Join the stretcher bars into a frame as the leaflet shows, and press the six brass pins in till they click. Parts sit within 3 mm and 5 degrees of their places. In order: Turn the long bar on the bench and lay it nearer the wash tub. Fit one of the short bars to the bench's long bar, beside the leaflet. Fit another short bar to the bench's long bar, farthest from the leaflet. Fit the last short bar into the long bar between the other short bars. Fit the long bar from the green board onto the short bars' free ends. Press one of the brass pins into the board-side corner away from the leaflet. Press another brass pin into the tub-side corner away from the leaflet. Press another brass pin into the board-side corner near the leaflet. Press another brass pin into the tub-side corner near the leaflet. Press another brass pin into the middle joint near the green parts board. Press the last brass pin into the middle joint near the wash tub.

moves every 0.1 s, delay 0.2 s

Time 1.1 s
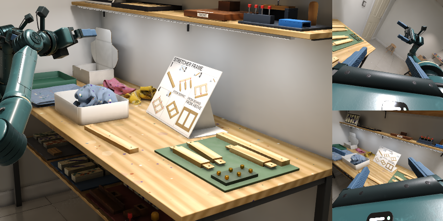C516 R437552604544507590583459462110e414594494 L396565650573512432440464429110e340629707

hold
B504500501
B513501505
B526502510
B540503515
B551503519
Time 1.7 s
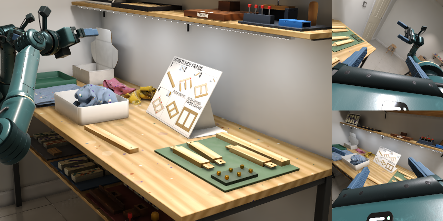C516 R441552607543507590584459463110e419594498 L399565653574512433441464428110e343629710

B559504522
B564504524
B566505525
B565505525
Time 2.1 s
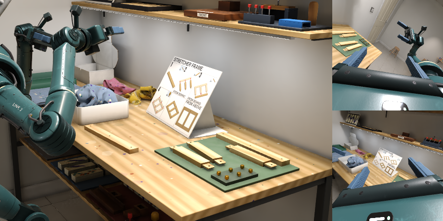C516 R461552626537507593586459469110e445594516 L416565670578512438445464425110e356629723

B561505524
B555504521
B546503518
B534502513
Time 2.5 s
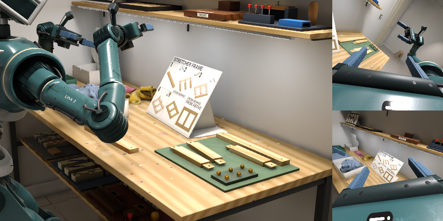C516 R479552647531507595588459474110e467594533 L432565687581512443450464421110e367629734

B521501508
hold
hold
hold
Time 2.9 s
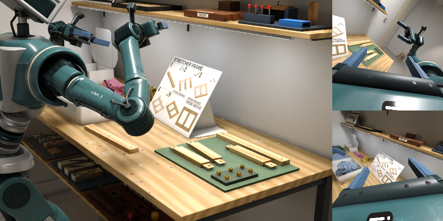C516 R489552659528507596589459477110e483594546 L440565697583512445452464420110e374629744

hold
hold
hold
hold
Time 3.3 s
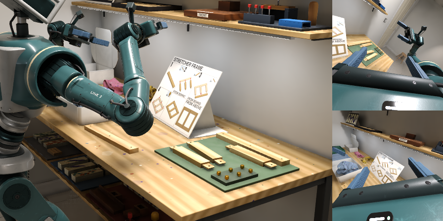C516 R488552658528507596588459477110e483594546 L440565697583512445452464420110e374629744

R496509504497497501500
R492519508494493502500
R488528512491489504500
R485535514488487505500
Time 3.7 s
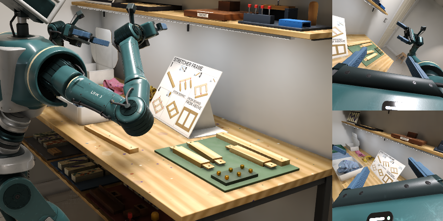C516 R487555659525510596589460481110e483594546 L440565697583512445452464420110e374629744

R483538515487485504500
R483538514488485504500
R484538514488485505500
R483539514487486505500
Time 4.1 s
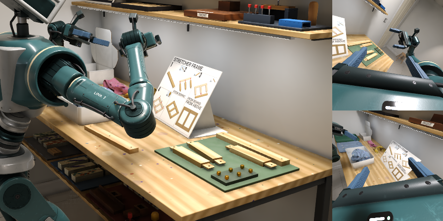C516 R480571665503528596593464508110e486598551 L440565697583512446452464420110e374629744

R483541515486487504500
R482543515484489502500
R482547516483491501500
R481550517482492500500
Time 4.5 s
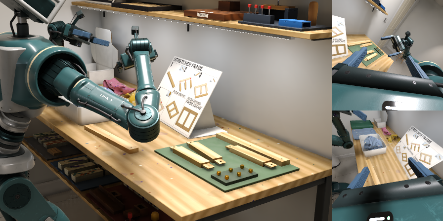C516 R474585671485544589592472529110e489602558 L440565697583512446452464420110e374629744

R481551517481493500500
R482550516481493500493
R483547515483494499500
R484543513485495498480
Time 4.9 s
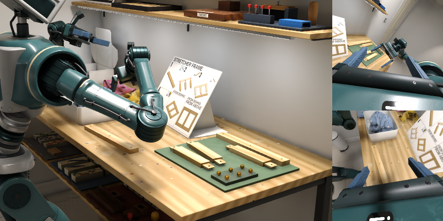C516 R465608678475567570587484547108e493608576 L440565697583512446452464420110e374629744

R486538512486496498500
R488535512487497498481
R489534511488497497500
R489533510489497497481
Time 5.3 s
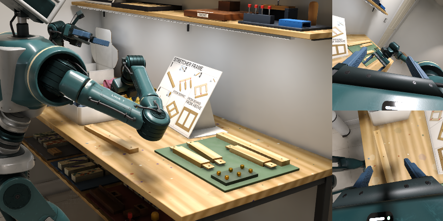C516 R459625684473581553583492555080e494612589 L440565697583512446452464420110e374629744

R490530509488497497500
R491528508489498497489
R492527507492498498500
R493526505494499499500
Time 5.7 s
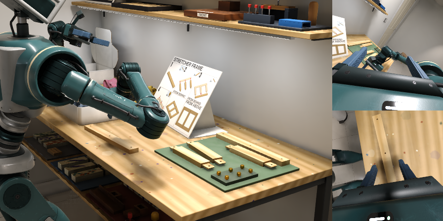C516 R455638688475589538581498559055e493614600 L440565697583512446452464420110e374629744

R496526504
R498525502
R499517500
hold
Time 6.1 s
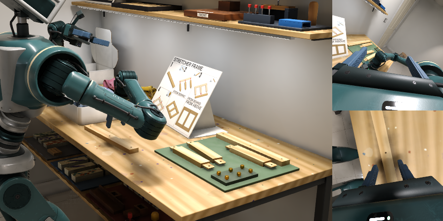C516 R453649690476591532580500560055e490618603 L440565697583512446452464420110e374629744

hold
hold
R499509501500499500500
R498518501500498500500
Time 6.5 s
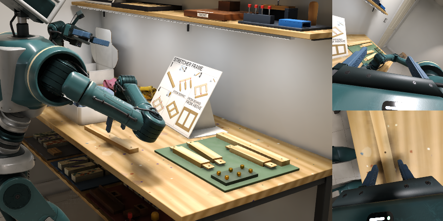C516 R453650690476591533580500560055e490619602 L440565697583512446452464420110e374629744

R497522501
R498519501
R499518500
R500515500
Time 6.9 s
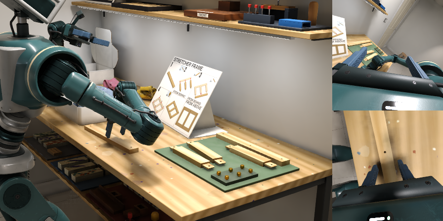C516 R452657690475591532579500561055e489621602 L440565697583512446452464420110e374629744

R500509500
hold
hold
R500500500500500500466
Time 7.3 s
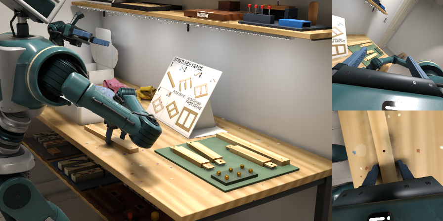C516 R452662690475591532579500561055e487623601 L440565697583512446452464420110e374629744

hold
hold
hold
hold
hold
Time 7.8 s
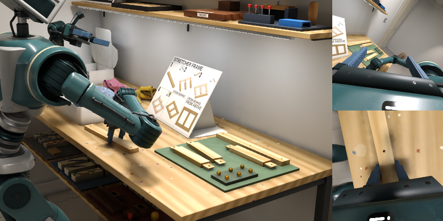C516 R452662690475591532579500561040e487623601 L440565697583512446452464420110e374629744

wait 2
R500485500
R501470501
R503463504500503500500
R505468505499507500500
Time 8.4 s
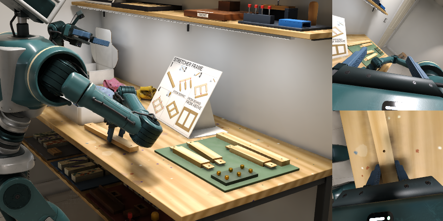C516 R452656690475591532579500561039e489621602 L440565697583512446452464420110e374629744

R507477506498512501500
R507485506497516501500
R508490506496519501500
R508491506496519500500
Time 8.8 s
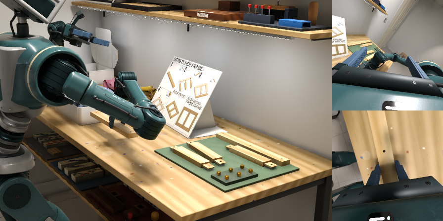C516 R455646692480592533588502548039e490617606 L440565697583512446452464420110e374629744

R508491506496519500500
R508492507497519500500
R505493507497519501500
R502493506497519501500
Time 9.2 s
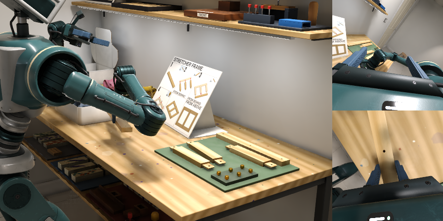C516 R458643695488594532597504525039e490616609 L440565697583512446452464420110e374629744

R500493505499519500500
R497493506502518499500
R492494506506517499500
R488495507508516498500
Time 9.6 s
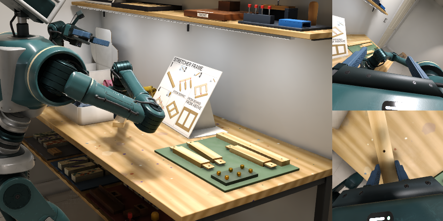C516 R458640697497594533600505494039e489615615 L440565697583512446452464420110e374629744

R484496507510516497500e490513507
R481497507510516497500
R482499509510516498500e489509512
R484501511509516498500e493499516
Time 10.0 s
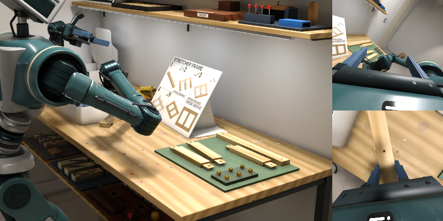C516 R453638700508590543596504474039e487618617 L440565697583512445452464420110e374629744

R486505513505517499500e495491523
R488507514500518500500e493487530
R490510517496518501500e490484535
R492511519495518501500e488481536
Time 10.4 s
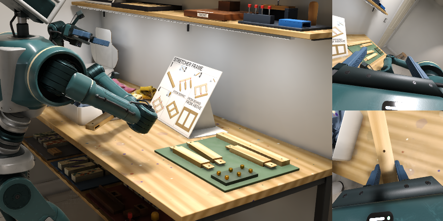C516 R446640705522586547586506449039e483618627 L440565697583512446452464420110e375629744

R493513519495518502500e488479534
R495514518495519502500e487479531
R496514516495518502500e485483528
R496514514495516502500e485486524
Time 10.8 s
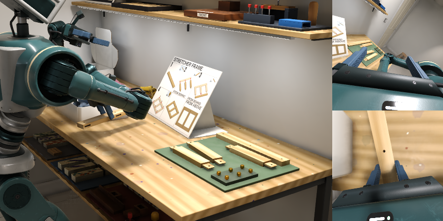C516 R443645712530589535571503430039e479612638 L440565697583512446452464420110e374629744

R496519513497510501500e488488518
R497524512499504500500e491494511
R499527507500501500500e494503504
R500525502
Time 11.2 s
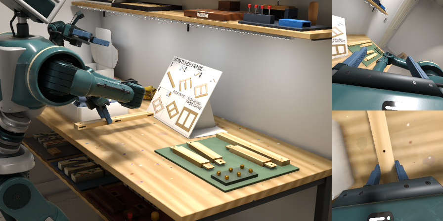C516 R442652718534591523556500417039e473605648 L440565697583512446452464420110e374629744

R500515500
hold
R499500500
hold
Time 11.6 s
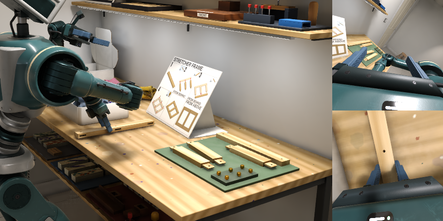C516 R442661720534591522556500417039e471607649 L440565697583512446452464420110e375629744

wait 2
R500501500
R500503500
R500504499
R500504499
R500504499
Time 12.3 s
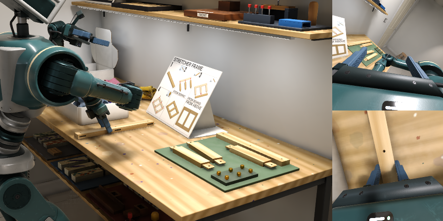C516 R441662720534591522556500417039e471608649 L440565697583512446452464420110e375629744

R500505500
R500500500
hold
hold
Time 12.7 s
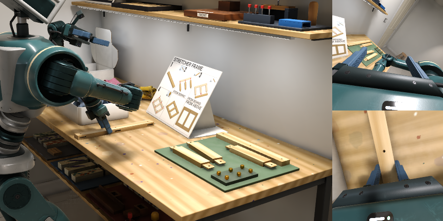C516 R441662719534591523556500417039e471608649 L440565697583512446452464420110e374629744

hold
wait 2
R500500500500500500516 L503507505502501501495
L507516510505503503485
L513527517509506506500
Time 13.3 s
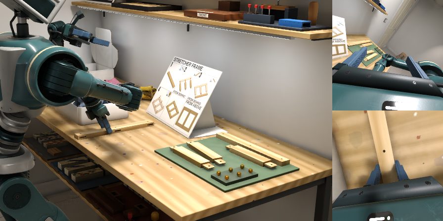C516 R441662719534591523556500417039e471608649 L440565697583512446452464420110e375629744

R500498500 L517534522513507508488
R500486500 L519539525514508508500
R501472499 L518540526515508508487
R507466494500497500500 L518541527515508509500e501494505
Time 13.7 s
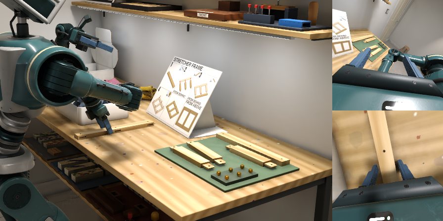C516 R441662719534591523556500417055e471607649 L445577704576527441448471419084e371629745

R515469488500493500500 L519541528515508509487
R525480480500487501500 L519541527515508509500
R531491474500483501500 L519541528515508509486
R534496470500481500500 L518540528515508508500
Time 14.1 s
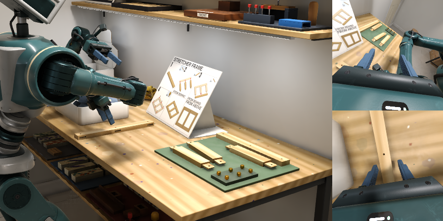C516 R446649716532591526562500421055e480601643 L453594716564548440441481422062e372626747

R535497469499481500500 L518540528515508508486
R535498469499481500500 L518540528515508509500
R536498469500481500500 L519540529515508509487e519489502
R536498469500481500500 L518540529515508508500
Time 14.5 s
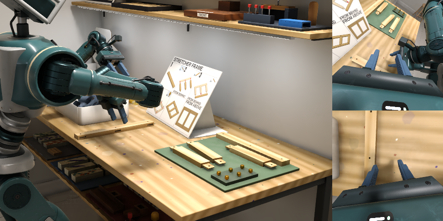C516 R460647704524591533581500441055e494598623 L461611727550567445433490426039e376621750

R535497469500481500500 L518539529515508508487
R534497468500480500500 L518539529515508508500
R535498468500480500500 L518539530515508508488
R535498468500481500500 L517538528515508508500
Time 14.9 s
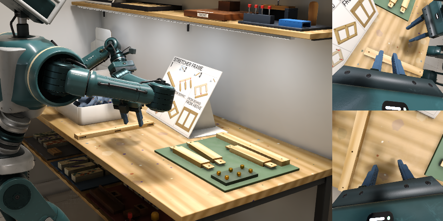C516 R472646692516591538592500462055e499596605 L467625738537581454426495433020e383617750

R535497468500481500500e498486452 L516535526515507508497
R535497468500480500500 L513531521512506506500
R535497468500480500500 L510528516508504504500
R534498468500481500500 L506527509
